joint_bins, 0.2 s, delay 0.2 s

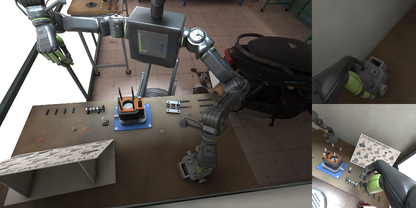R joints 99 71 -55 108 106 -90 28, 402 -270 1091, -9 24 -97, 93 36 0, 6, tips 15 37 124, 24 57 125, 6 57 126, -10 40 66, -22 40 59. L joints 64 51 -52 90 48 -77 37, 598 336 858, 2 5 -100, -99 -13 -3, 62, tips 15 5 124, 15 -101 125, 6 -44 75, -10 -40 66, -22 -39 60. Torso joints 297. Base. Camera 776 176 1498, -54 -11 -83, -25 97 3

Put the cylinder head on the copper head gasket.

128 128 128 128 128 128 128 15 128 128 128 128 128 128 128 128 128 128 128 128 128 128 128 128 128 128 128 128 128 128 147 128 126 128 128 128 128 128 128 128 128 128 128 128 128 128 128 128 128 128
